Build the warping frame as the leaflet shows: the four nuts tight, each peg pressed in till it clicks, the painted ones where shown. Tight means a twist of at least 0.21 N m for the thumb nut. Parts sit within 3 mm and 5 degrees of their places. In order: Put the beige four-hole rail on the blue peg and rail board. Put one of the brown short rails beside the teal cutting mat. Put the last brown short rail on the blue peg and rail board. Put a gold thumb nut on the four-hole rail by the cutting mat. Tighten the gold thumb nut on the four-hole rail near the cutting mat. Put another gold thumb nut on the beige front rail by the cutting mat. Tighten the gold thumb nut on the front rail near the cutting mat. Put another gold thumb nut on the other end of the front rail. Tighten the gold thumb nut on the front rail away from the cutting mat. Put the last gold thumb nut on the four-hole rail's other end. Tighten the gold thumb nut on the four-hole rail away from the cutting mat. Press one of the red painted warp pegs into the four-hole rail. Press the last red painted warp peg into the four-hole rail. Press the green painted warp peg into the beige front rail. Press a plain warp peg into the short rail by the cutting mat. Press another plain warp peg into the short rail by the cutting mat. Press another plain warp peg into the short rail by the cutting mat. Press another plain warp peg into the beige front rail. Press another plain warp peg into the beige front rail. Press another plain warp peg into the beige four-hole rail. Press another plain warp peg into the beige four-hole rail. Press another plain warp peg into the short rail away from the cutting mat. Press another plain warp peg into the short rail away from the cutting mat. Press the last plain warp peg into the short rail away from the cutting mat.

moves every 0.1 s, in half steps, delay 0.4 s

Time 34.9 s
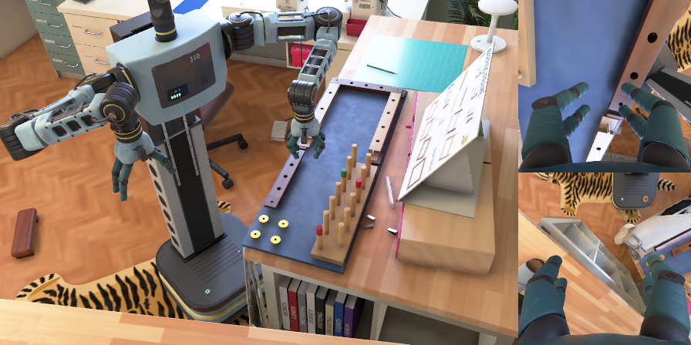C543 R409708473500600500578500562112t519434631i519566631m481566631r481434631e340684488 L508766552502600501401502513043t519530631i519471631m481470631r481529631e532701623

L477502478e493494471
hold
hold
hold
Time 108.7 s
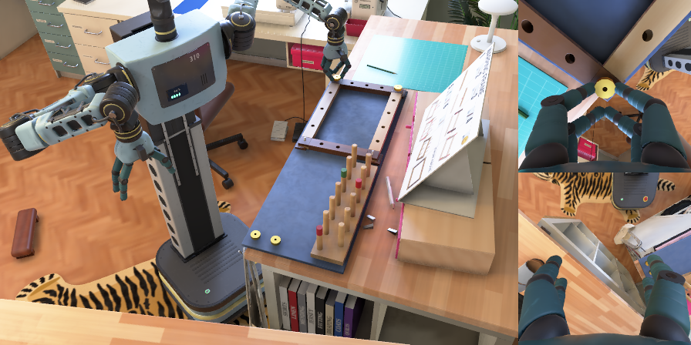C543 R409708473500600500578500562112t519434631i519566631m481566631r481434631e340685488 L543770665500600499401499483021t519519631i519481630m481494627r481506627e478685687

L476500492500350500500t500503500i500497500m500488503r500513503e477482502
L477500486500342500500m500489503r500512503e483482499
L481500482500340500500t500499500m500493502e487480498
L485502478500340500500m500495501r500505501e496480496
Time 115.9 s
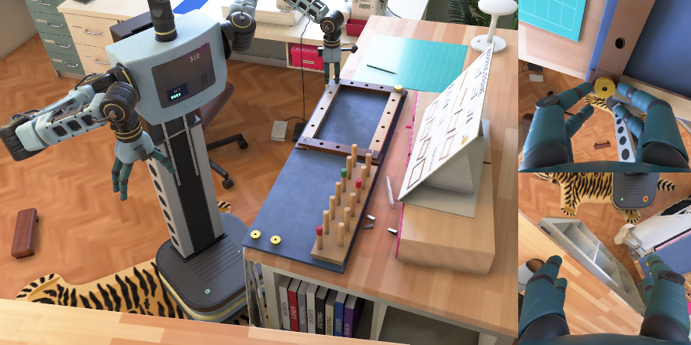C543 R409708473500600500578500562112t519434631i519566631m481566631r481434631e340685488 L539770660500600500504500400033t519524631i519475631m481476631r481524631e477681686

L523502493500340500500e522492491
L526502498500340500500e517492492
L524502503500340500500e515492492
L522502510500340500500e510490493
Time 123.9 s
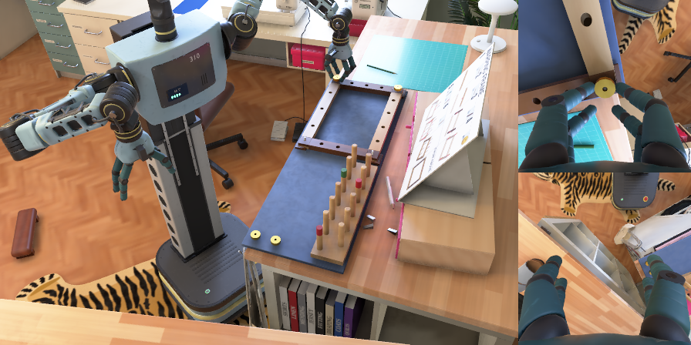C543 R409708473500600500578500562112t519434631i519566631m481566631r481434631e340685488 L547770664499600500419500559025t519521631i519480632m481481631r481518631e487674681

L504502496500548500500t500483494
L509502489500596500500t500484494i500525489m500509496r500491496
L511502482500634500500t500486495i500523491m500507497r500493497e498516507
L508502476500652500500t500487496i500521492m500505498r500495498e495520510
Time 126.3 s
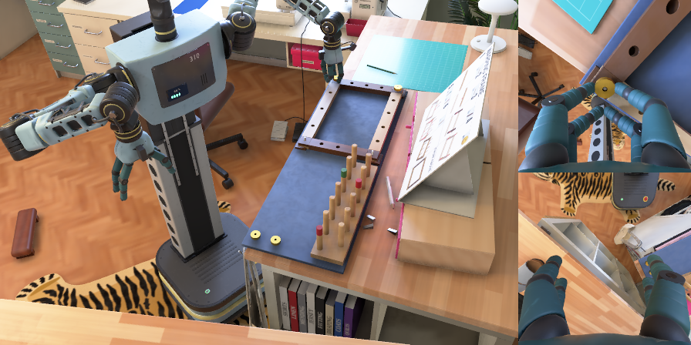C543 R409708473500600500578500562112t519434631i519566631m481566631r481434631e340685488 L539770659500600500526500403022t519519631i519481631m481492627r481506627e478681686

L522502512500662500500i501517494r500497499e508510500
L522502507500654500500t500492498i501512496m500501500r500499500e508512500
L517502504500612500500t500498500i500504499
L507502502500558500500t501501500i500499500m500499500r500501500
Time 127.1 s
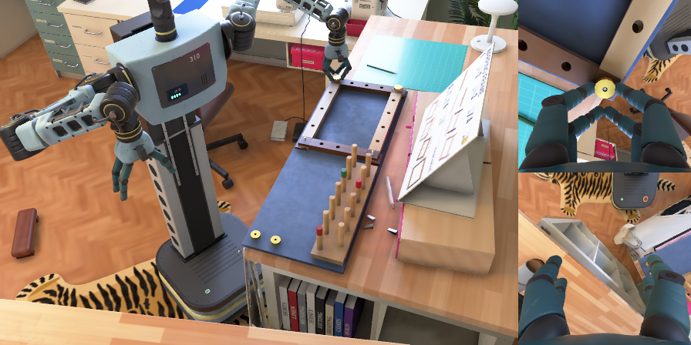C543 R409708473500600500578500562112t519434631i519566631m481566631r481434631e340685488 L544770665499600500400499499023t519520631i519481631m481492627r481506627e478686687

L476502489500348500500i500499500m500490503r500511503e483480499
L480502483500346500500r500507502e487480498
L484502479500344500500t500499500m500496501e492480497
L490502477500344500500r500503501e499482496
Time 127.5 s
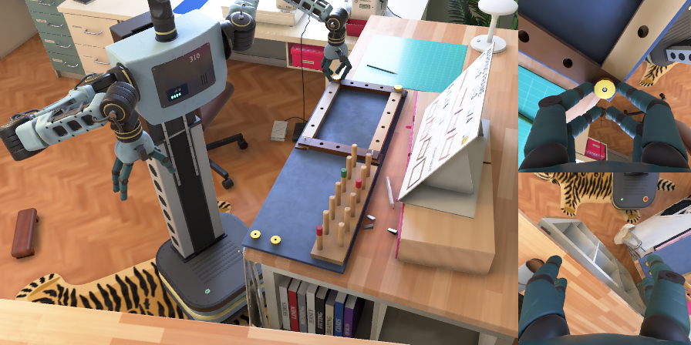C543 R409708473500600500578500562112t519434631i519566631m481566631r481434631e340685488 L543770665499600500404499473033t519525631i519476631m481486628r481512628e478685687

L497502476500344500500e502482496
L503502476500344500500e509486495
L507502478500344500500m500499500e513488494
L510502478500344500500e517490492
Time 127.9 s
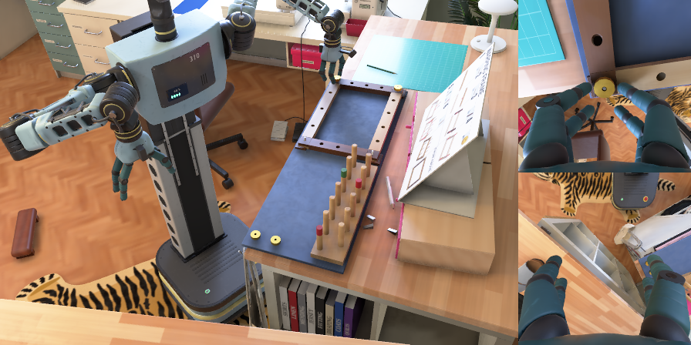C543 R409708473500600500578500562112t519434631i519566631m481566631r481434631e340685488 L540770662500600500457500410034t519525631i519475631m481477631r481523630e476682687

L515502481500344500500e516492494
L519502485500344500500e520494492
L522502491500344500500e520496492
L523502495500344500500e516494494
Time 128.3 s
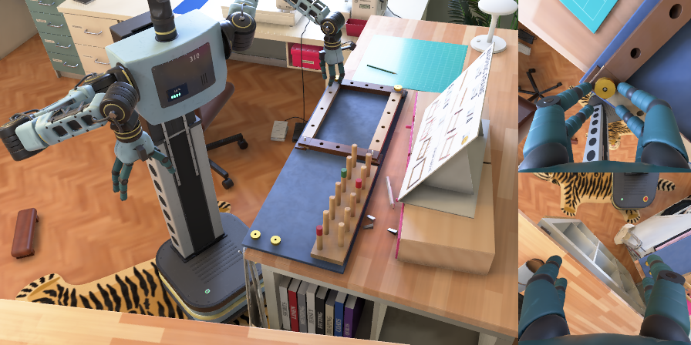C543 R409708473500600500578500562112t519434631i519566631m481566631r481434631e340685488 L540770658500600500541500409033t519525631i519475631m481476631r481524631e479681686

L523502501500346500500e517494492
L522502507500346500500e513492494
L521502511500346500500e510490493
L518502516501344499500e507490493
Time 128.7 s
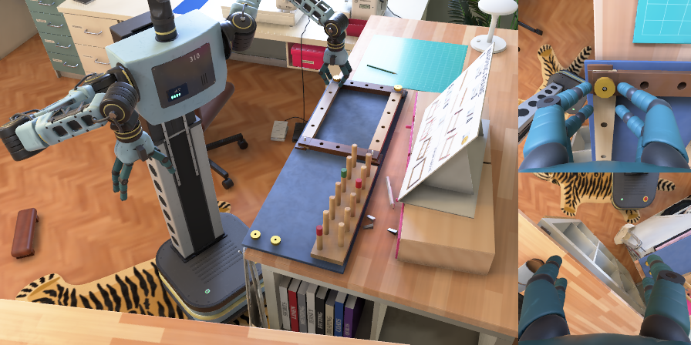C543 R409708473500600500578500562112t519434631i519566631m481566631r481434631e340685488 L542770656500600500593500462033t519525631i519475631m481476631r481524631e483680685

L515502519501344499500e503488494
L510502523500344500500t500495500i500506500m500504500r500495500e499486496
L504502526500344500500e496482496
L499502525500352500500t500495500i500506500m500504500r500495500e492480497
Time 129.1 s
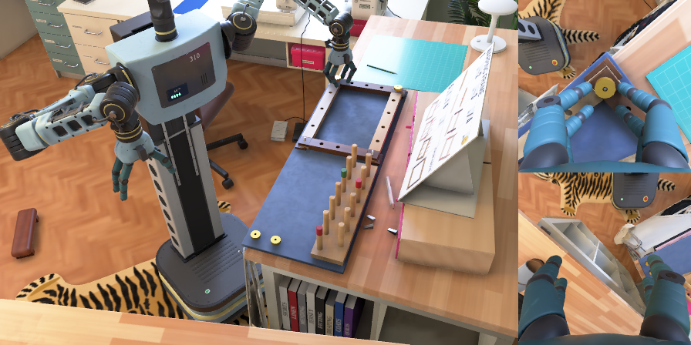C543 R409708473500600500578500562112t519434631i519566631m481566631r481434631e340685488 L547770656499600500584500555033t519525631i519475631m481476631r481524631e486680683

L498502518500394500500t500501500m500504500r500496500
L498502510500440500500t500494498i500509497m500508498r500492497
Lt500487495i500519492m500517494r500483493
Lt500482493i500526488m500522490r500477489
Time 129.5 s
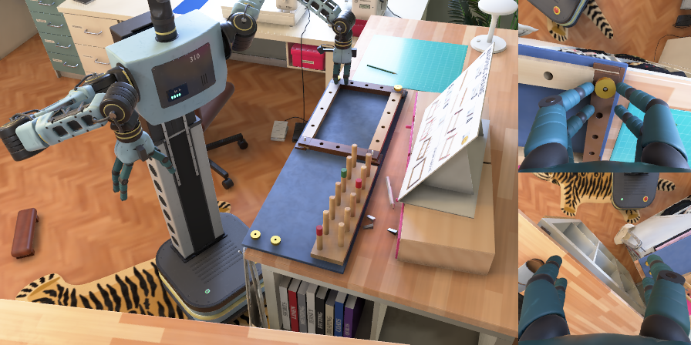C543 R409708473500600500578500562112t519434631i519566631m481566631r481434631e340685488 L549770659499600500523500597029t519522631i519478631m481477631r481523631e488678682

Lr500482492
Lt500482494i500526489
L497500500500508500500t500483494i500525489m500510495r500491496
L499500493500550500500t500484494i500524489m500509496r500492496
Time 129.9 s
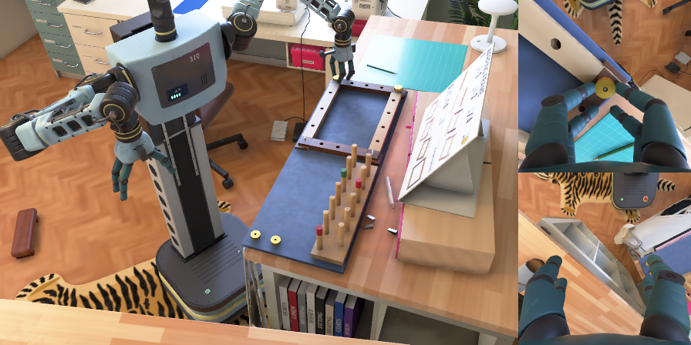C543 R409708473500600500578500562112t519434631i519566631m481566631r481434631e340685488 L549770662499600500466500594023t519520631i519481631m481486629r481513629e488677682

L499502484500598500500t500486495i500523490m500507497r500493497
L497502479500634500500i500522491m500506497r500494497e493510507
L493500477499652499500t500487496i500521492m500506498r500495498e488510508
L487502477500658500500m500505498e483508511
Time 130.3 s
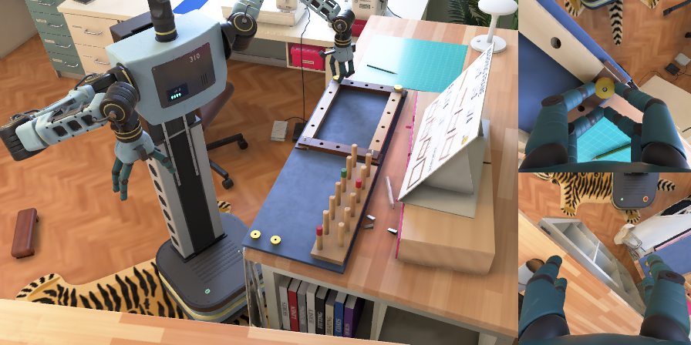C543 R409708473500600500578500562112t519434631i519566631m481566631r481434631e340685488 L549770662499600500466500594021t519519630i519481631m481494626r481505626e488677682

L484502479500660500500t500488496i500520492r500496498e480504510
L480502483500660500500i500519492m500504498e477502510
L475502488500660500500t500489497i500517494m500502499r500498499e474500510
L472502493500660500500t499490497i500516494m500501499r500499500e471500510
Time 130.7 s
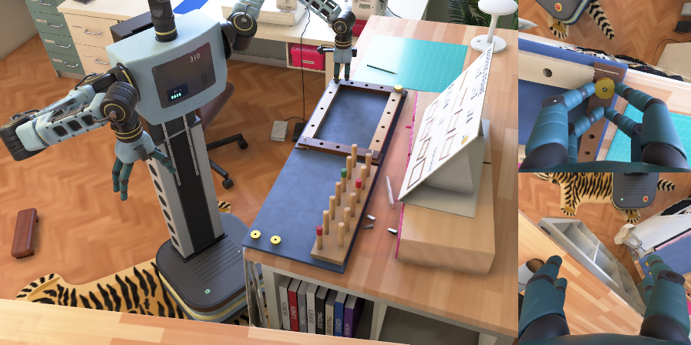C543 R410708473500600500578500562112t519434631i519566631m481566631r481434631e340685488 L549770659499600500528500596021t519519630i519481631m481493627r481505626e488678682

L472502499500662500500e468498510
L473502506500662500500t500491497i500515495m500501500r500499500e464496511
L475502512500662500500m500501500r500501500e466498510
L477502516500660500500i500514495m500500501e466500510
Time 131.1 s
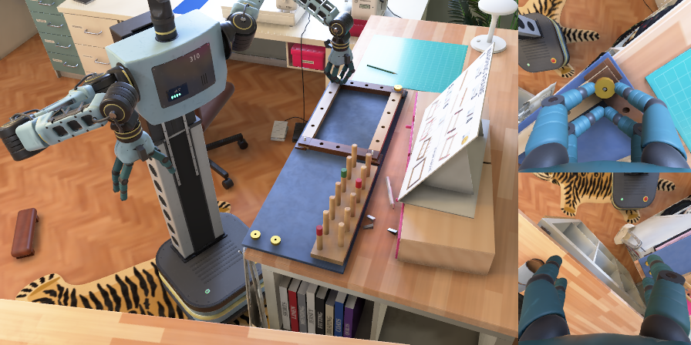C543 R409708473500600500578500562112t519434631i519566631m481566631r481434631e340685488 L546770656500600501587500549022t519519631i519481631m481493627r481505626e486680684

L481502520500660500500t500492497e466500510
L486502523500662500500e470504509
L492502527500662500500e474506507
L497502527500662500500e478506506
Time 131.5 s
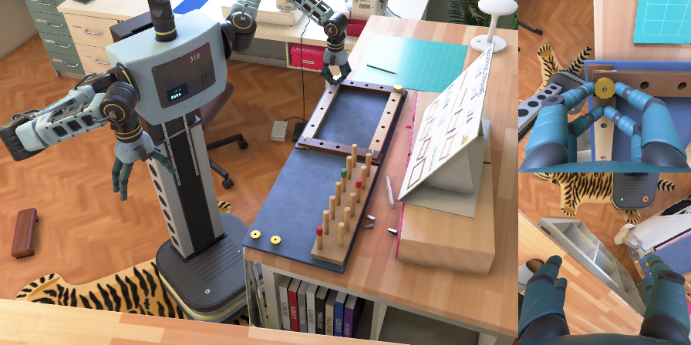C543 R409708473500600500578500562112t519434631i519566631m481566631r481434631e340685488 L542770656500600501588500452022t519519631i519481631m481492627r481506627e482680685

L502502526500654500500t499492498i500512496m500502499r500498500e483506505
L502502520500614500500t500497500i500504499m500501500r500499500
L501502513500566500500t500501500i500499500m500499500r500501500
L498502504500524500500t500503500i500496500m500496500r500504500
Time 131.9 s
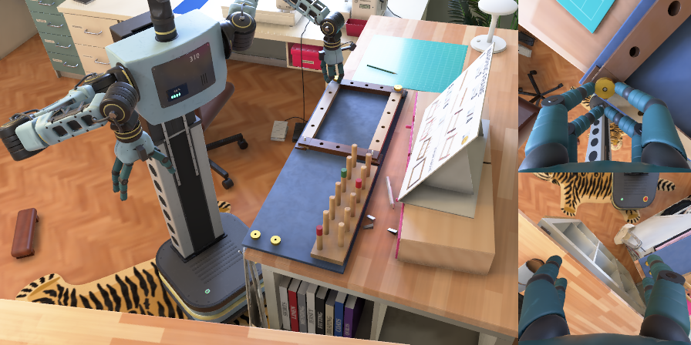C543 R409708473500600500578500562112t519434631i519566631m481566631r481434631e340685488 L539770659500600500518500402022t519520631i519481631m481492628r481507627e478681686

L499502501500502500500t500505500i500495500m500494501r500506501
L499502499500494500500
Lt500501500m500491502r500508502
Lm500491502r500510502
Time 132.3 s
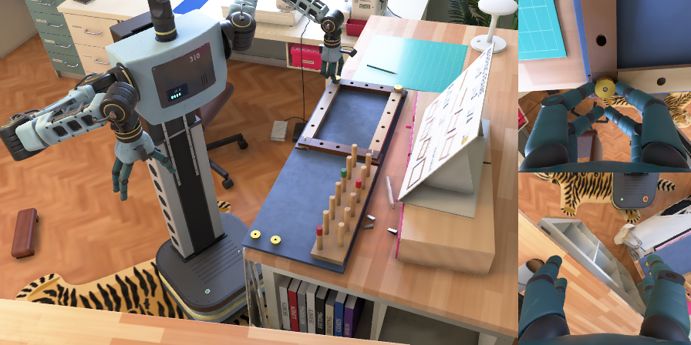C543 R409708473500600500578500562112t519434631i519566631m481566631r481434631e340685488 L540770663500600500452500413024t520521631i519480631m481492628r481507627e476683687

L499502501t499499500m500492501
Lm500495501r500506502
Lm500496501r500504501
Lr500503501
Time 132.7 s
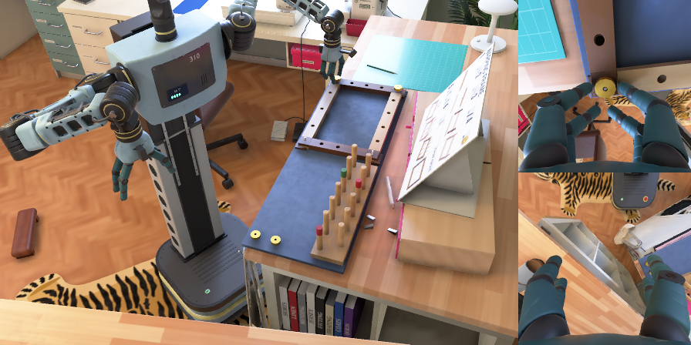C543 R409708473500600500578500562112t519434631i519566631m481566631r481434631e340685488 L540770663500600500451500413033t519525631i519476631m481486629r481513628e476682687

Lr500503501
hold
Lm500499500
hold
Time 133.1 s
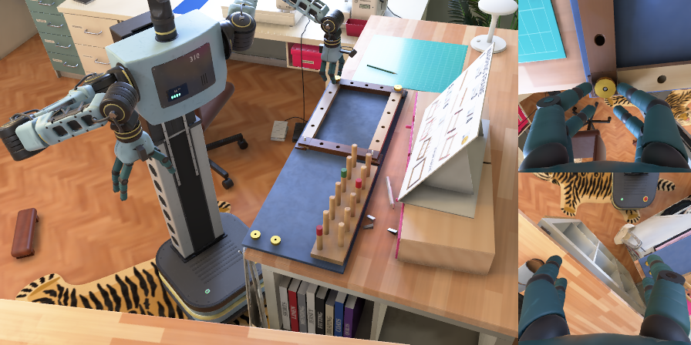C543 R409708473500600500578500562112t519434631i519566631m481566631r481434631e340685488 L540770663500600500451500413033t519524631i519475631m481478630r481521630e476682687

Lt500501500
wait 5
L500502503500526500500
L501502504500548500500
L501502504500546500500
Lt500494500i500506500m500506500r500494500
L499502501500512500500t500496499i500505499m500504499r500495499
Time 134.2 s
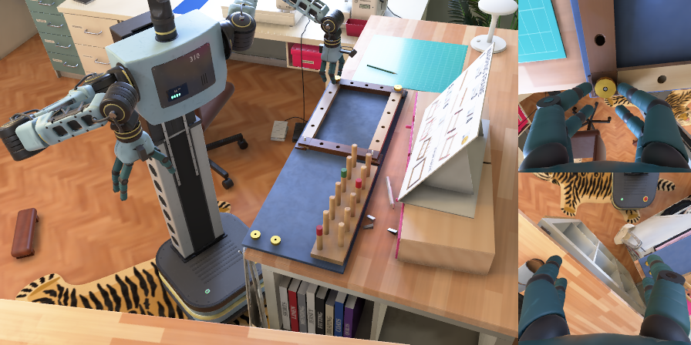C543 R409708473500600500578500562112t519434631i519566631m481566631r481434631e340685488 L540770663500600500451500413033t518525631i519475631m481476631r481524631e476682687

Lt500488496i500519494m500518494r500481494
L499502501500502500500t500495500i500501500m500505500r500495500
L499502501500502500500t500502501i500499500r500497501
Lm500499502r500502502
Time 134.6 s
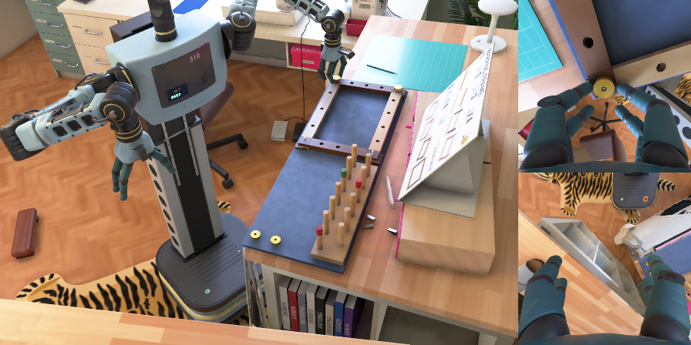C543 R409708473500600500578500562112t519434631i519566631m481566631r481434631e340685488 L540770663500600500433500425028t518522631i519478631m481478631r481522631e477682687

L499502501500504500500t500491496i500519493m500513495r500487494
L500502500500510500500t500479491i500534484m500528485r500472484
L501502501500518500500t500473486i500542475m500535476r500465475e490504504
L501502501499524499500i500540475m500527480r500473480
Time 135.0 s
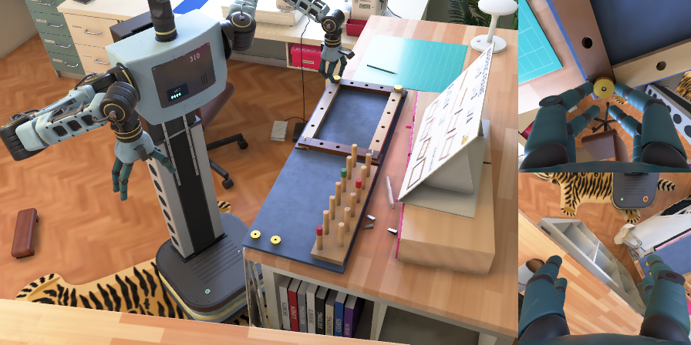C543 R409708473500600500578500562112t519434631i519566631m481566631r481434631e340685488 L540770663500600500432500427026t518520631i519478631m481485630r481514630e477682687

L501502501499524499500t500473487i500540474m500528480r500473480
L501500501500524500500
L501500501500524500500t500474487
L501500501500524500500
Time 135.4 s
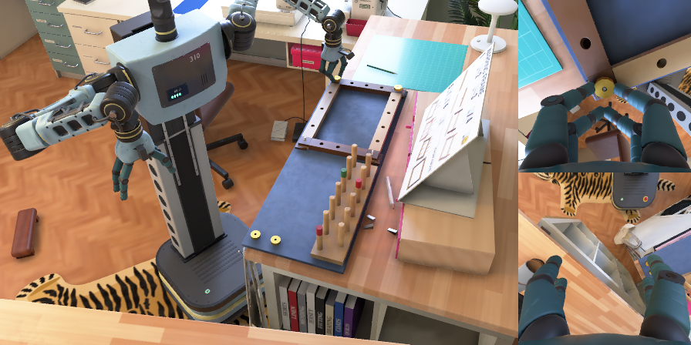C543 R410708473500600500578500562112t519434631i519566631m481566631r481434631e340685488 L541771664500600500428500431020t518518629i519481630m481495627r481504626e477683687

L501502501500522500500
L501500501500518500500
L500500500500514500500
L500500500500512500500
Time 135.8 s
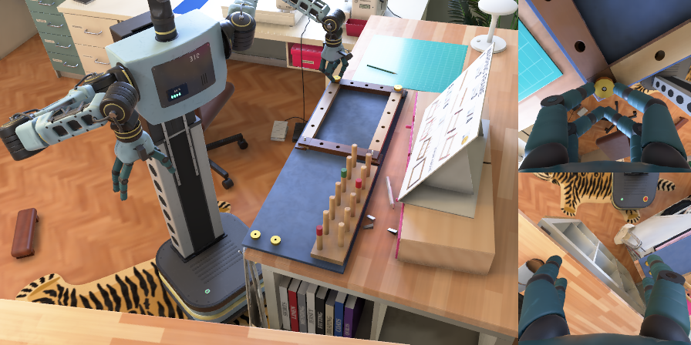C543 R409708473500600500578500562112t519434631i519566631m481566631r481434631e340685488 L541771664500600500420500440020t519518629i519481630m481495627r481504626e477684687

L500502500500510500500
L500502500499508499500
L500502500499508499500
L500500500500508500500
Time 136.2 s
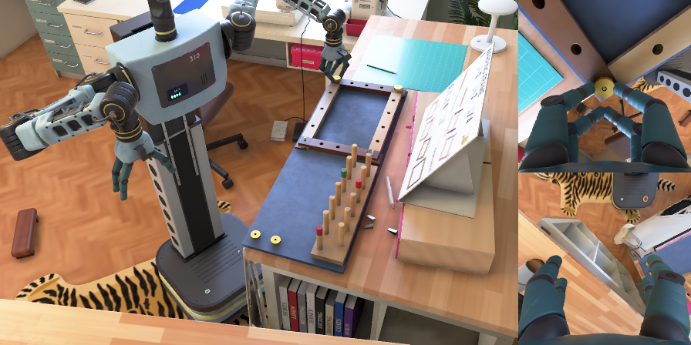C543 R409708473500600500578500562112t519434631i519566631m481566631r481434631e340685488 L541770664500600500414500449020t519518629i519481630m481495627r481504626e477684687

L500500500500510500500
hold
L500500500500508500500
L500500500500508500500
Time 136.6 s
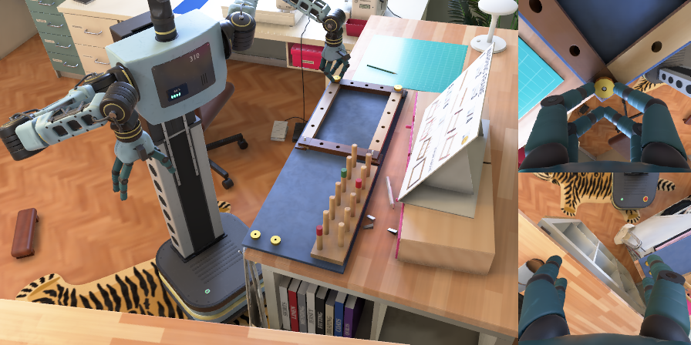C543 R409708473500600500578500562112t519434631i519566631m481566631r481434631e340685488 L542771664500600500412500452020t519518629i519481630m481495627r481504626e477684687

L500502500500510500500
L500502500500510500500
L500502500499510501500
L499500499499508501500i501541474m500527480
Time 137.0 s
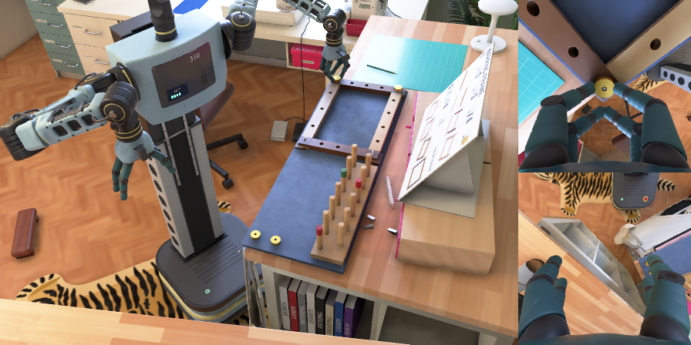C543 R409708473500600500578500562112t519434631i519566631m481566631r481434631e340685488 L542770664500600500410500456020t519518629i519481630m481495627r481504626e477684687

L499500499500508500500
L499502499499508499500
L500502500499510499500
L500500500500510500500i501541473
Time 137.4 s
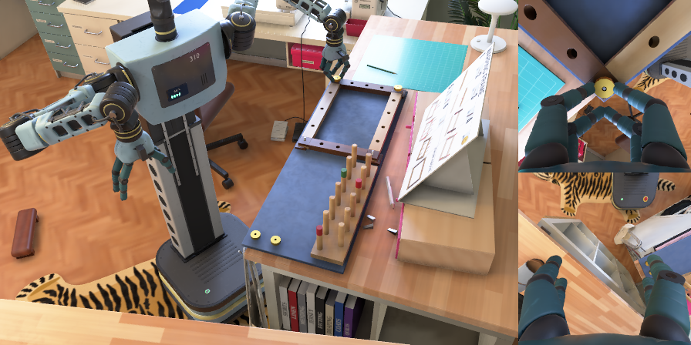C543 R409708473500600500578500562112t519434631i519566631m481566631r481434631e340685488 L542771665500600500408500460020t519518629i519481630m481495627r481504626e477684687

L500500500500510500500i501541473
L499500499500508500500i501541473
L497500500500508500500i502541473
L497500500500508500500i502541473
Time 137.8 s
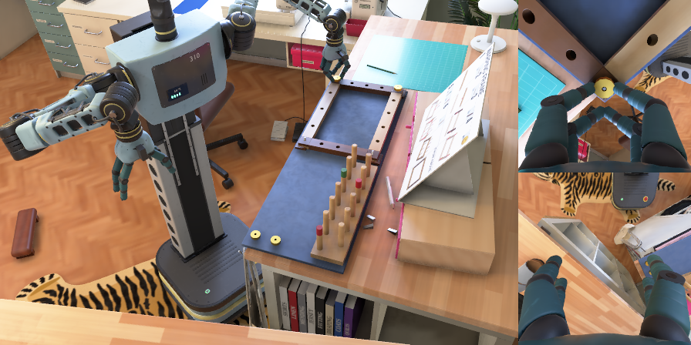C543 R409708473500600500578500562112t519434631i519566631m481566631r481434631e340685488 L542771665500600500407500464020t520518629i519481630m481495627r481504626e477684687

L500500500500510500500i502541473
L500502500500514500500t499474488i502541473
L500500500500518500500i502541473e496504501
L500500500500518500500i502541473
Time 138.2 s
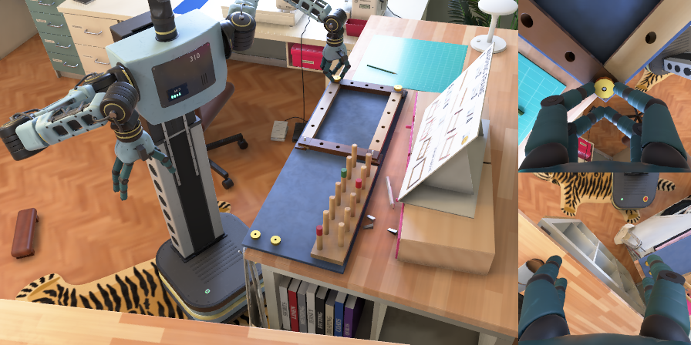C543 R410708473500600500578500562112t519434631i519566631m481566631r481434631e340685488 L542771665500600500405500468020t520518629i519481630m481495627r481504626e477684687

L500502500499514501500i502541473
L500502500500512500500i502541473
L500502500499510499500i502541473
L500502500499510499500i502541473
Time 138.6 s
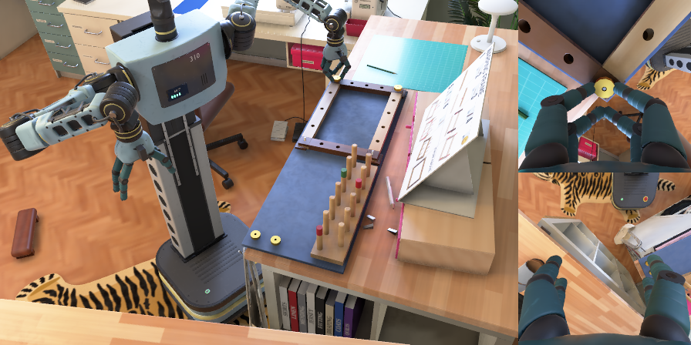C543 R409708473500600500578500562112t519434631i519566631m481566631r481434631e340685488 L543771665500600500404500473020t520518630i519481630m481495627r481504626e478684687

L500500500500510500500i502541473
L500500500500510500500i502541473
L499502499500508500500i502541473
L497502500500508500500i503541473
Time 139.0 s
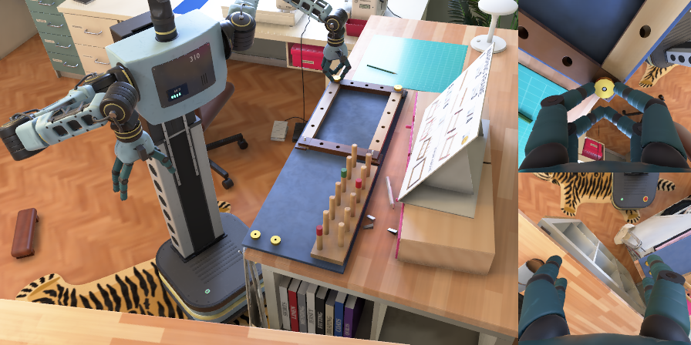C543 R409708473500600500578500562112t519434631i519566631m481566631r481434631e340685488 L543771665500600500402500480020t520518630i519481630m481495627r481504626e478685687

L497502500500508500500i503541473
L499500501500510500500i503541473
L497502500500500500500i503541473
Li503541473
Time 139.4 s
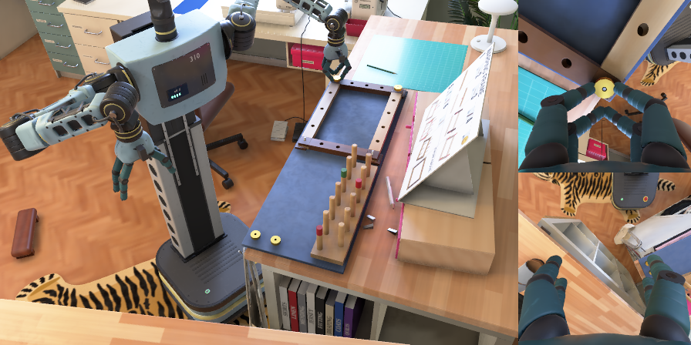C543 R409708473500600500578500562112t519434631i519566631m481566631r481434631e340685488 L543771665500600500401500484020t520518630i519481630m481495627r481504626e478685687

Li503541473
Li503541473
Li503541473
Lt499479491i502535480m500523485r500477485
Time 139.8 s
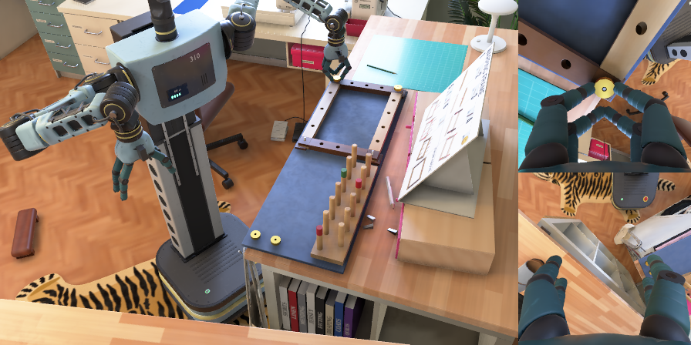C543 R410708473500600500578500562112t519434631i519566631m481566631r481434631e340685488 L543771665500600500401500485020t520518630i519481630m481495627r481504626e478685687

L497500500t499492497i501515495m500509495r500491495
Lt500501500i500499500m500499500r500501500
Lt500503500i500497500m500497500r500503500
L499500501t500505500i500496500m500496500r500504500
L499496501t500507500i500494499m500487502r500513502
L499490501t499505501i500494500m500486503r500515503
L499480501t499502501i500498500m500487503r500514503
L497468497m500492502r500509502
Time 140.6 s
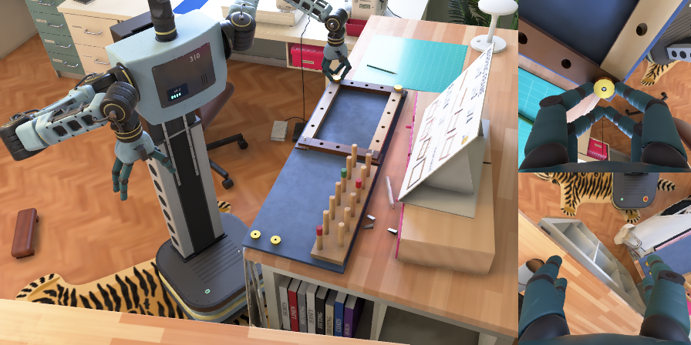C543 R409708473500600500578500562112t519434631i519566631m481566631r481434631e340685488 L543770665500600500401500485025t519520630i519479631m481492627r481507627e478685687

L489466470500498500500m500495501
L478470434500496500500r500503501
L469478401500494500500e504490496
L462488381e514494495
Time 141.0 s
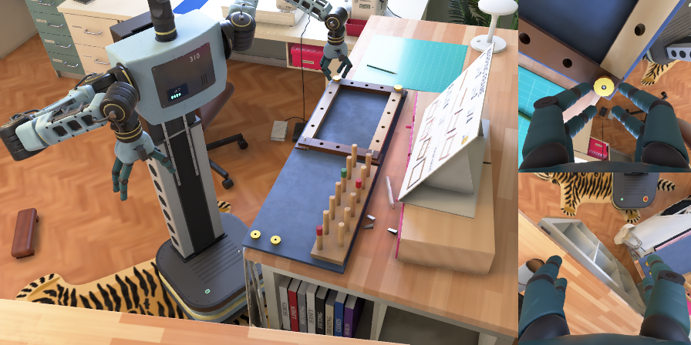C543 R409708473500600500578500562112t519434631i519566631m481566631r481434631e340685488 L543769665500600500401500485037t519526631i519473631m481480630r481520629e477684687

L458494368500496500500e527500494
L455500365
L454500363497496500500
L455502365497496500500
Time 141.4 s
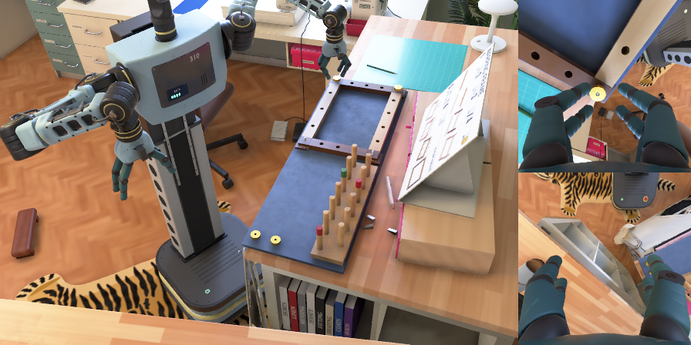C543 R409708473500600500578500562112t519434631i519566631m481566631r481434631e340685488 L541763657500600500401500483035t518525631i519474631m481475631r481525631e477682687

L454502363499494501500
L455502362499494501500e591530463
L454502363e599542451
L454502363497496500500e600550441
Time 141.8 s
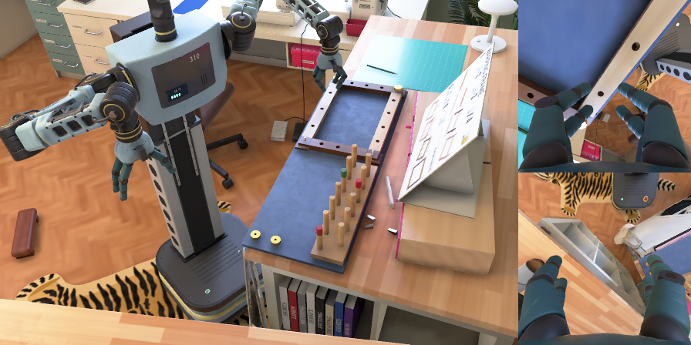C543 R409708473500600500578500562112t519434631i519566631m481566631r481434631e340685488 L534762635500600501402500481035t518525631i519474631m481475631r481525631e483682685

L452502365497494500500
L452502365
L450502365499494499500
L447502364
